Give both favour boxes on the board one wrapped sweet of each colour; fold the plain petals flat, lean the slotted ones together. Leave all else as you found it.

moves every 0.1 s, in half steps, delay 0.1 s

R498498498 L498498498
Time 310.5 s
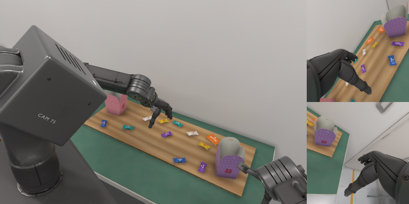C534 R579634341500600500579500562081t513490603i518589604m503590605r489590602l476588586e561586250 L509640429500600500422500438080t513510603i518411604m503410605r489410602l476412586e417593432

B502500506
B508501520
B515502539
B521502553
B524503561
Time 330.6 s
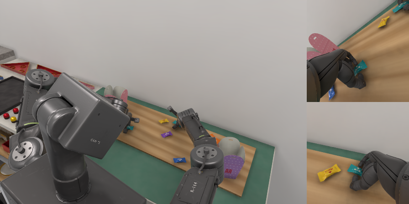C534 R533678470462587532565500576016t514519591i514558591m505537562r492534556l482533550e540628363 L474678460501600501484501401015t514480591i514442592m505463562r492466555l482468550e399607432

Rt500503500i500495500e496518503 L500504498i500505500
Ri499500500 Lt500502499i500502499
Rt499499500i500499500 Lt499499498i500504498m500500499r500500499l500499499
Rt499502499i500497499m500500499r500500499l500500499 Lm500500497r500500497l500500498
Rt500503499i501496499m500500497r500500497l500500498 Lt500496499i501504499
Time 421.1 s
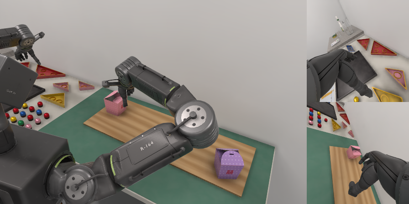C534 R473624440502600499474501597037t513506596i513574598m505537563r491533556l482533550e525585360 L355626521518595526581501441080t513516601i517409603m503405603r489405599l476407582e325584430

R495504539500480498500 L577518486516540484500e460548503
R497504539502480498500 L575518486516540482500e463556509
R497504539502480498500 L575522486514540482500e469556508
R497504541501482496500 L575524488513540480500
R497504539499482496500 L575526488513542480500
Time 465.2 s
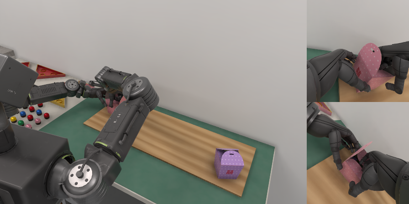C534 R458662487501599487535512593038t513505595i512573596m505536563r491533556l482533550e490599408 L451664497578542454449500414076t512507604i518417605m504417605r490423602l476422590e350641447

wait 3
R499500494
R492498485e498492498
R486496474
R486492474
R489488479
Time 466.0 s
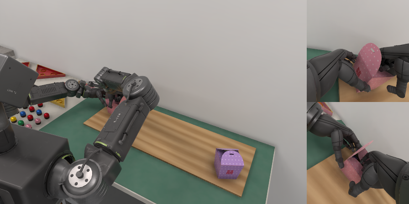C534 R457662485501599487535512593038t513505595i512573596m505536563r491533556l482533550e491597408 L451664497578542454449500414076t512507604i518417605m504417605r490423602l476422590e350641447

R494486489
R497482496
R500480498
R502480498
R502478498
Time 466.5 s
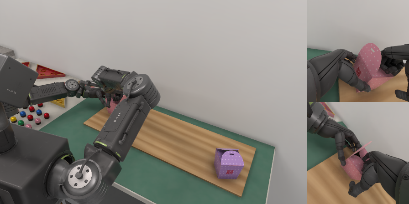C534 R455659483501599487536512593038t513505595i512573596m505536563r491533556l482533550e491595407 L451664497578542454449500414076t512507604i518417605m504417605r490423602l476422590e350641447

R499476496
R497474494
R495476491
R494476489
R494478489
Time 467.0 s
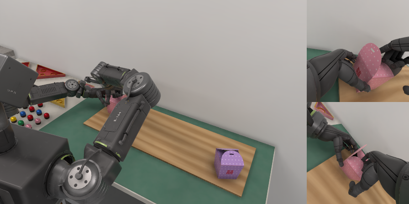C534 R455654482501599487535512593038t513505595i512573596m505536563r491533556l482533550e491592405 L451664497578542454449500414076t512507604i518417605m504417605r490423602l476422590e350641447

R496482488
R497486490
R497490492
hold
hold
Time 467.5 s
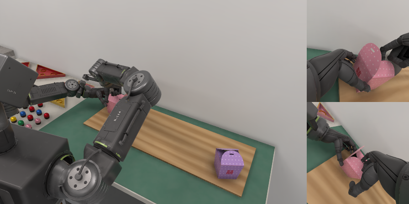C534 R454651481501599487535512593038t513505595i512573596m505536563r491533556l482533550e491591405 L451664497578542454449500414076t512507604i518417605m504417605r490423602l476422590e350641447

R499498496
hold
hold
hold
hold
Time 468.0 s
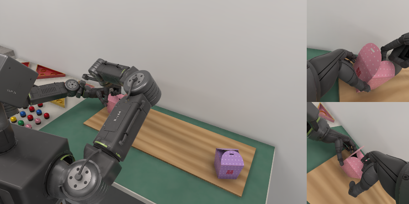C534 R454651480501599487535512593038t513505595i512573596m505536563r491533556l482533550e492591405 L451664497578542454449500414076t512507604i518417605m504417605r490423602l476422590e350641447

hold
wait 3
R502492502
R505488505
R510484511
R512486515e492500503
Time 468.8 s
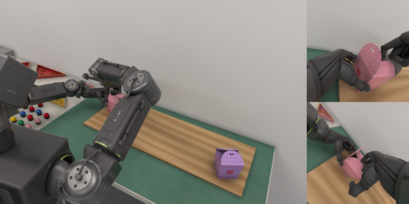C534 R454650481501599487536512593038t513505595i512573596m505536563r491533556l482533550e491591405 L451664497578542454449500414076t512507604i518417605m504417605r490423602l476422590e350641447

R515490518
R515496522
R513506520
R510516515
R507526509
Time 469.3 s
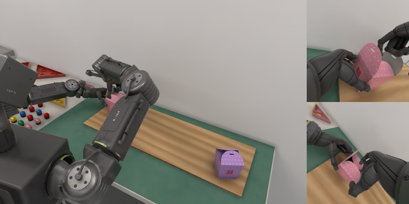C534 R457649486501599487535512593038t513505595i512573596m505536563r491533556l482533550e490592406 L451664497578542454449500414076t512507604i518417605m504417605r490423602l476422590e350641447

R507534505
R504540501
R502542500
R502540498
R502536498
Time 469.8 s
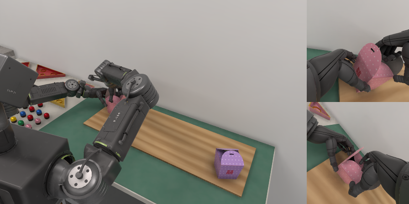C534 R458656487501599487535512593038t513505595i512573596m505536563r491533556l482533550e490596407 L451664497578542454449500414076t512507604i518417605m504417605r490423602l476422590e350641447

R500530498e497512505
R500520498
R500510498
hold
hold
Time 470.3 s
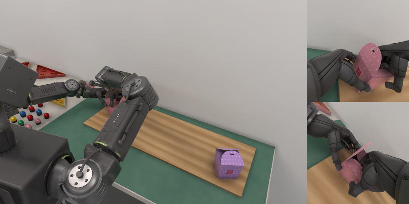C534 R458662487501599487535512593038t513505595i512573596m505536563r491533556l482533550e490598408 L451664497578542454449500414076t512507604i518417605m504417605r490423602l476422590e350641447

hold
hold
hold
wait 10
R499486496
R499470494
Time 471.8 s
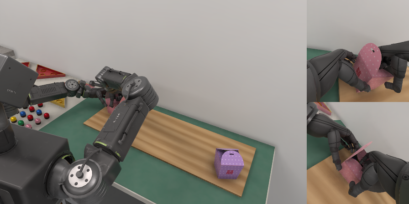C534 R458662487501599487535512593038t513505595i512573596m505536563r491533556l482533550e490598408 L451664497578542454449500414076t512507604i518417605m504417605r490423602l476422590e350641447

R497452492
R497438490
R496428486
R498424484
R498446484e498474488
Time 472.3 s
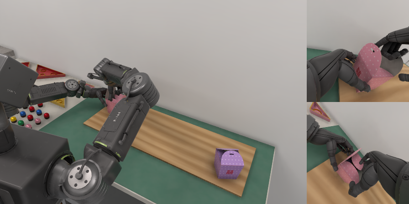C534 R457651486501599487536512593038t513505595i512573596m505536563r491533556l482533550e490594406 L451664497578542454449500414076t512507604i518417605m504417605r490423602l476422590e350641447

R499470490
hold
hold
hold
hold
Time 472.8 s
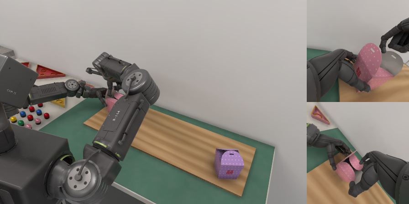C534 R457646485501599487535512593038t513505595i512573596m505536563r491533556l482533550e490590405 L451664497578542454449500414076t512507604i518417605m504417605r490423602l476422590e350641447

hold
hold
hold
hold
hold
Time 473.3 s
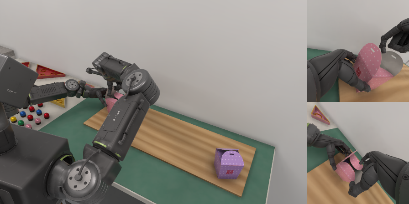C534 R457646485501599487535512593038t513505595i512573596m505536563r491533556l482533550e490590405 L451664497578542454449500414076t512507604i518417605m504417605r490423602l476422590e350641447

hold
hold
hold
hold
hold
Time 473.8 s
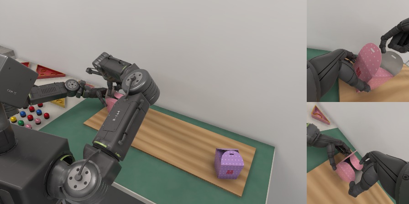C534 R457646485501599487535512593038t513505595i512573596m505536563r491533556l482533550e490590405 L451664497578542454449500414076t512507604i518417605m504417605r490423602l476422590e350641447

hold
hold
R502476498500492500500 Lt500499500i500501500
R502458498500484500500 Lt499500500i500501500
R502456500502474502500 Lt500501500i500499500m500499500r500499500l500499500
R502472500502468502500 Lt500502500i500498500m500498500r500498500l500498499
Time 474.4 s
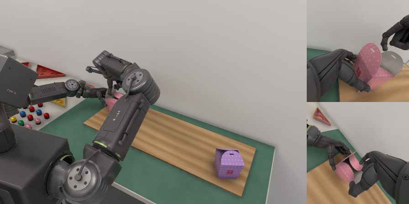C534 R457642485502599487530512595038t513505595i512573596m505536563r491533556l482533550e491589404 L451664497578542454449500414077t512507604i518417605m504417605r490423602l476422590e350641447

R502484502504464501500 Lt501502500i500497500m500497500r500497500l500497499
R502490502504464499500 Lt500503499i500497500m500496500r500496500l500496498
R502492502504464501500 L498496500t501506497i500492497m500491498r500487499l500491495
R502492502502464502500 L494494501t500511494i500488494m500487495r500482495l500485491
R503492504502464502500e514512498 L485490506t500509496i500490495
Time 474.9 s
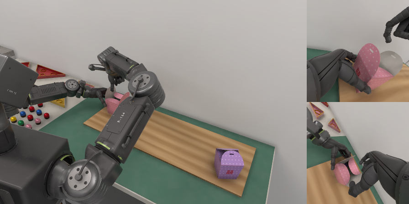C534 R458639486504599490507510599038t513505595i512573596m505536563r491533556l482533550e495591402 L451664497578542454449500414080t512511603i518412605m504412605r489417602l477419589e350641447

R503494504504466501500 L477486511t500505497r500491496l499490493
R501496504504466501500 L464480519m500498499
R500496502505466503500 L455472522l500498498
R502498502503464504500 L445464528
R502500502503464504500 L437458529
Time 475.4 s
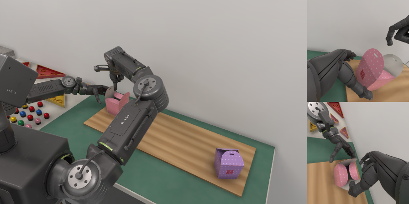C534 R458638487505600493481508598038t513505595i512573596m505536563r491533556l482533550e499594402 L446661501578542454449500414080t513519599i518402600m503402600r489401597l477407582e347640447

R502500502502464502500 L432450521503500504500l499497498
R502502502502464502500 L431444511505500507500
R500502502503464504500 L431438497508500511500
R502504502503464504500 L433438485508500513500e440450488
R502504502503464504500 L438440474508502513500e439450484
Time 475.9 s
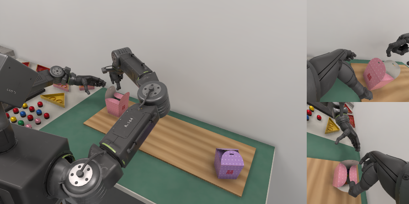C534 R458638488505600496455506589038t513505595i512573596m505536563r491533556l482533550e501599403 L431651505577546455449500414080t513519598i518402600m503402600r489401597l476404580e338634447

R502504502503466504500 L445442467508502515500
R500502502503466504500 L452450462508502515500
R500500502503464504500 L458458461510500515500
R502500502503464504500 L467466464508500513500
R502498502503464504500 L473474467508500511500
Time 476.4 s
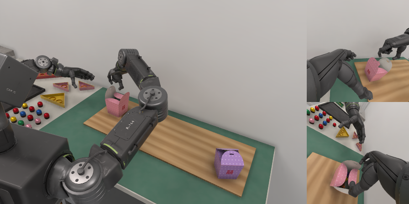C534 R459639489503600499433503574038t513505595i512573596m505536563r491533556l482533550e500605405 L419640499571557458449500414080t513519598i518402600m503402600r489401597l476404580e325624442

R502498502501464504500 L482482474505502509500
R502498502501466504500 L489488481
R500498500500476502500 L497492490503502504500
L499496494500500502500
hold
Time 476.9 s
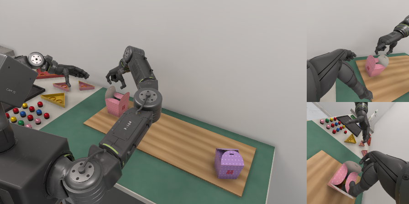C534 R459639490500600500416500554038t513505595i512573596m505536563r491533556l482533550e495609409 L415636495567563460449500414080t513519598i518402600m503402600r489401597l476404580e320620440

hold
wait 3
R502500498 L502500498
R504500497
hold
hold
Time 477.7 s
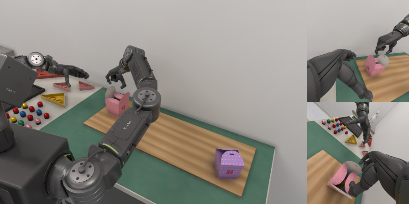C534 R459639490500600500415500553038t513505595i512573596m505536563r491533556l482533550e495609409 L415636494567563460449500414080t513519598i518402600m503402600r489401597l476404580e320620440

R501498496
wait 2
Rt500499501i500502501m500500501
Rt500492504i501511501m500502507r500500505l500499501
Rt500480505i503524499m499522529r499508525l500500513
Rt500471499i504528496m498556533r497539541l497516533
Rt499472490i505525493m499569520r497567531l493552533
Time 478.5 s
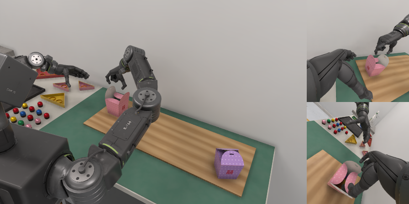C534 R459639490500600500416500554052t513497599i513584597m505539572r491533563l482532553e495609409 L415636494567563460449500414080t513519598i518402600m503402600r489401597l476404580e320620440

Rt498482489m500553502r499569509l491569510
Rt500492493i502507496l494556491
Rm500510495r501518492l499526485
Rt501498497r500507495l501507493
R503506494t500499499l501504495
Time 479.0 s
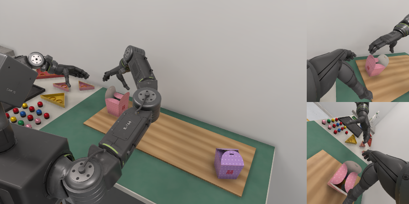C534 R459639490500600500416500553081t512470590i518609590m504607592r489608590l474601575e495609409 L415636494567563460449500414080t513519598i518402600m503402600r489401597l476404580e320620440

R509516491l500503497
R511530490l499503497
R507540493l499502497e510516497
R503538495
hold
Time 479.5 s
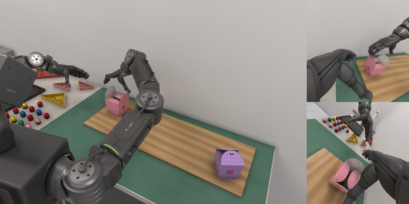C534 R460643489500600500416500554081t512469589i518610590m503610591r489611587l474604572e497611408 L415636494567563460449500414080t513519598i518402600m503402600r489401597l476404580e320620440

R499508496
hold
hold
hold
R494498501t501505505i500495505m500495505r500494505l502494506
R488498504t501510508i500489509m500489509r500489509l502489510
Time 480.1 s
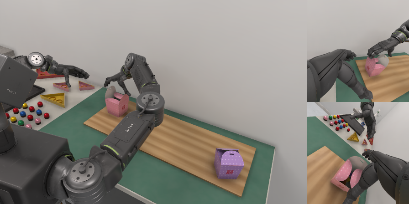C534 R460646489500600500416500554081t512469589i518610590m503610591r489611587l475603572e498612407 L415636494567563460449500414080t513519598i518402600m503402600r489401597l476404580e320620440

Rt500511508i500488509m500488509r500488509l501488510
R494500501t500509506i500486509m500487509r500488508l500490508
R500508498i500487507m500487507r500488507l500491506
R502516498t500504502i500488506m500487505r500488505l500490505
R501516496t500505502i500488503m500487502r500489503
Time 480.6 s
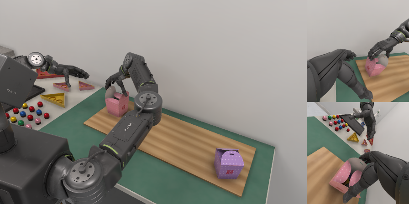C534 R459647490500600500416500554081t513481599i518591603m504592604r489593600l477585587e497612408 L415636494567563460449500414080t513519598i518402600m503402600r489401597l476404580e320620440

R499510496t500497499i500490502m500489501r500489501l500492503 L502498498
Rt500491494i500490500m500488500r500488500l500492502
R502500498i500489500m500488500r500488500l500490502
Ri500489500m500488500r500488500l500492501
Rt500501500i500500501m500499500r500494500l500500501
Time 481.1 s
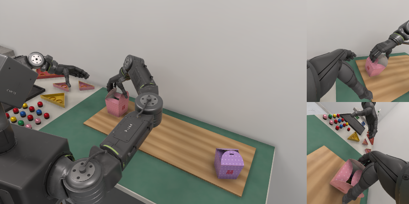C534 R459649490500600500416500553081t513476596i518576605m504575605r489577602l477573591e497613408 L415636494567563460449500414080t513519598i518402600m503402600r489401597l476404580e320620440

Rt500508504i500501500m500502500r500497500l500502500
R499498496t500501501i500498500m500497500r500498500l500498500
Rt500503502i500492499r500496500l500497499
Rt500507505i500497500r500496500l500497499
Rt500511506i500496500m500497500
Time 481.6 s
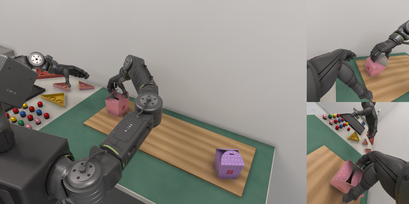C534 R459649490500600500415500553077t513479597i518568605m504568606r489568602l477568592e497613408 L415636494567563460449500414080t513519598i518402600m503402600r489401597l476404580e320620440

Rt500510505m500498500
R498500498t500509504
R492504501t500511502
R490506503t500511501
R490508503t500512500
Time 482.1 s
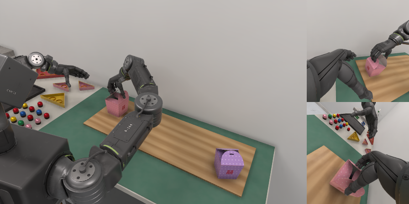C534 R458649491500600500416500554061t513493604i518566606m504566606r489566602l477568591e496613409 L415636494567563460449500414080t513519598i518402600m503402600r489401597l476404580e320620440

R492510501t500510500
R496510501t500512500
Rt500502500i500498499m500499499
Rt500505500i500496499m500498499
Ri501500500m499500500
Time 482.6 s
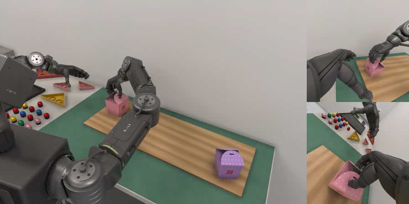C534 R457651492500600500416500554045t513508605i518565605m504565605r489566602l477568591e495614410 L415636494567563460449500414080t513519598i518402600m503402600r489401597l476404580e320620440

R499500496i500500501
Rt500507499i500498500m500499500
Rt500502500i499500500m501500500
Rt500506500i500498500m500499500
Rt500507500i500498500m500499500
